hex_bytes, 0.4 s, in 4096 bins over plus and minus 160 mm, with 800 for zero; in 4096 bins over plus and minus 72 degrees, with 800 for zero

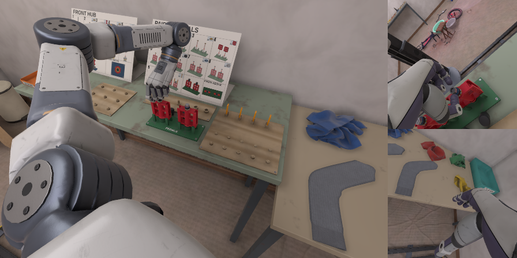R 574 280 -151, 0 100 0, 74 0 68, 96, tips 15 -12 123, 21 106 124, 4 106 125, -13 107 122, -28 104 102. L -123 419 560, 0 100 0, 54 0 84, 11, tips 18 -28 106, 17 -66 108, 7 -44 71, -10 -41 61, -21 -39 56. Base. Head 47 46. Camera 534, 0 72 70, 100 0 0

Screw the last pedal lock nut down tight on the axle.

8008008008008008000008008008008008008008008008008008008008008008007F88198087FD808342E0F8008008008008008008007FD80D80280581F7FB806811800800800800800
